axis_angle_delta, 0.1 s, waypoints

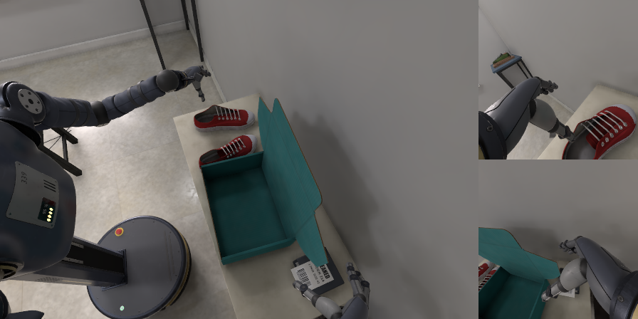R 677 -312 378, 0 71 -70, 100 0 1, 96, tips 15 -12 123, 21 106 124, 4 106 125, -13 107 122, -28 104 102. L 559 473 193, 40 5 -91, -38 -90 -22, 96, tips 15 12 123, 21 -106 124, 4 -106 125, -13 -107 122, -28 -104 102. Base. Camera 496 -300 950, 13 47 -88, 97 -26 0

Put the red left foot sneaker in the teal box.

right position: 0.1 0.1 0.1; rotation: -0.72 -0.63 -0.28 0.2; thumb: 0.0 0.0 0.0; index: 0.0 0.0 0.0; middle: 0.0 0.0 0.0; ring: 0.0 0.0 0.0
left position: 0.0 -3.5 -4.1; rotation: -0.58 -0.13 0.81 19.3; thumb: 0.0 0.0 0.0; index: 0.0 0.0 0.0; middle: 0.0 0.0 0.0; ring: 0.0 0.0 0.0
base: 0.0 0.0 0.0
